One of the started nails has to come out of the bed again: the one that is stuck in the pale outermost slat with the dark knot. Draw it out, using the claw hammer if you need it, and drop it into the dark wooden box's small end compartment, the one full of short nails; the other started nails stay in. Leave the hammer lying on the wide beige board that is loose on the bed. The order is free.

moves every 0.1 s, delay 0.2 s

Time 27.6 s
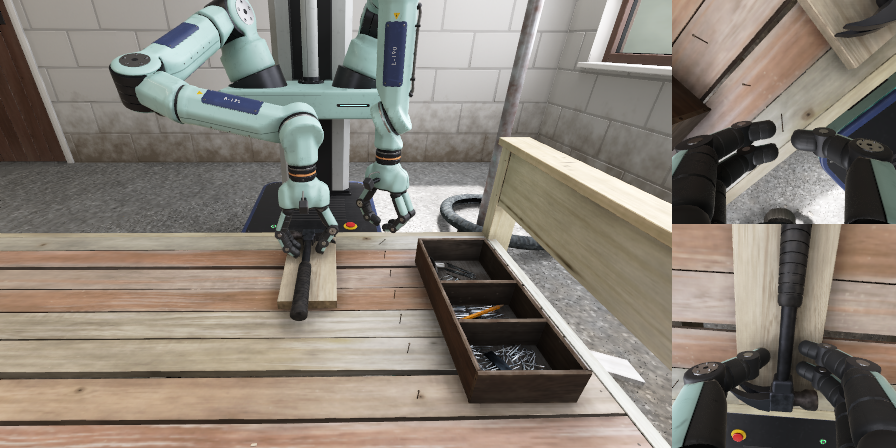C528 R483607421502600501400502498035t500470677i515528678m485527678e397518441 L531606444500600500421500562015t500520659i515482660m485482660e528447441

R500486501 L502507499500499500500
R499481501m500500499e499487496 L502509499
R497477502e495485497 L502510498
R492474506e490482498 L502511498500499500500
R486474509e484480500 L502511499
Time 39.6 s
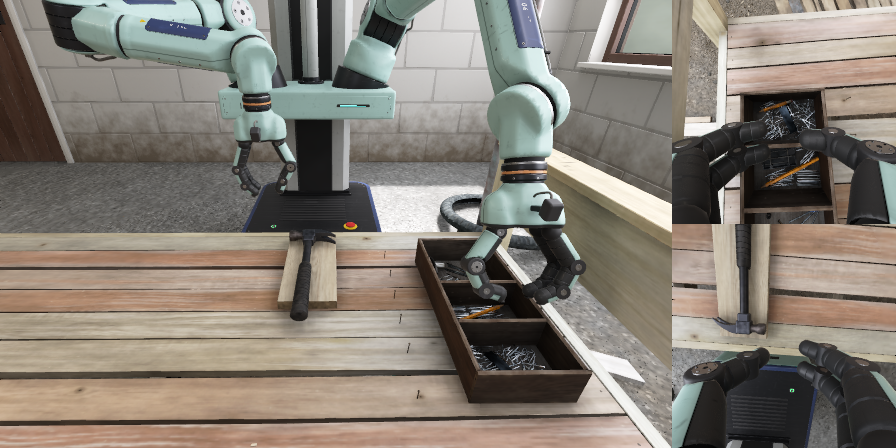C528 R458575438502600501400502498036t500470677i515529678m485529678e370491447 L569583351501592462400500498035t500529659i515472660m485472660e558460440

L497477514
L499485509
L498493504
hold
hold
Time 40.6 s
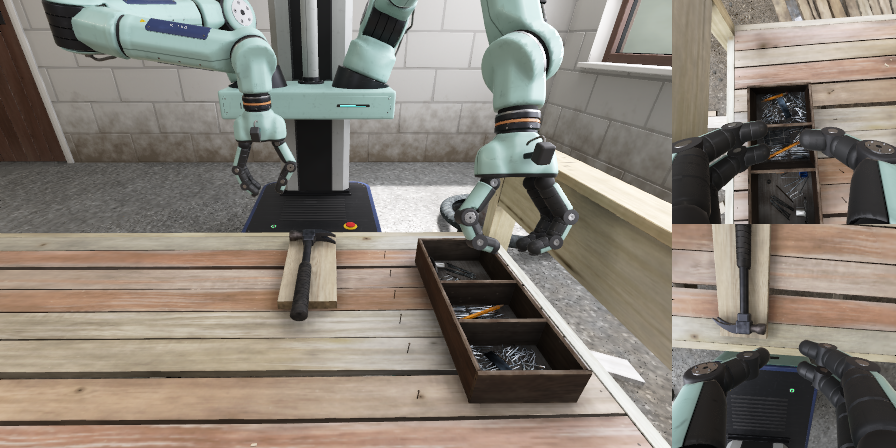C528 R458575438502600501400502498036t500470677i515529678m485529678e370491447 L567570358501593462400500498035t500529659i515472660m485472660e557442446

hold
hold
hold
hold
hold
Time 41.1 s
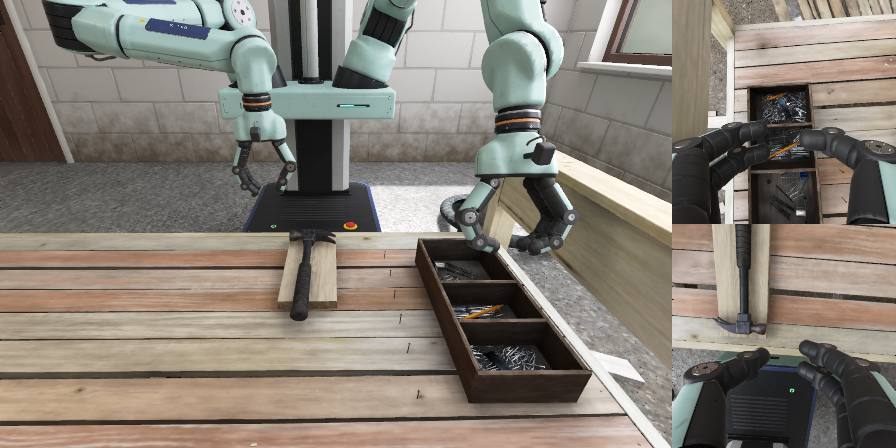C528 R458575438502600501400502498036t500470677i515529678m485529678e370491447 L567570358501593462400500498035t500529659i515472660m485472660e557442446

done
